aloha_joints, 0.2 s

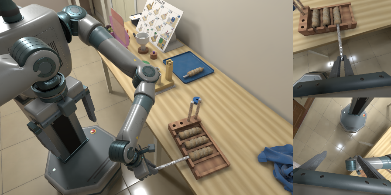R joints 111 39 -86 116 -68 98 -101, 496 -166 397, 0 0 -100, 0 100 0, 128. L joints 69 2 -89 76 49 -101 -52, 660 0 42, 26 36 -90, 82 -58 1, 13. Torso joints 738. Base. Camera 857 -304 872, -41 56 -72, 83 56 -3
[1.202, 0.038, -1.562, 1.329, 0.849, -1.764, -0.899, 0.10, 1.935, 0.683, -1.506, 2.031, -1.186, 1.704, -1.758, 1.00, 0.738, 0.000, 0.000, 0.000]

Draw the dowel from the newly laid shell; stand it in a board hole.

[1.209, 0.056, -1.558, 1.326, 0.852, -1.756, -0.920, 0.08, 1.935, 0.684, -1.506, 2.031, -1.186, 1.704, -1.759, 1.00, 0.738, 0.000, 0.000, 0.000]
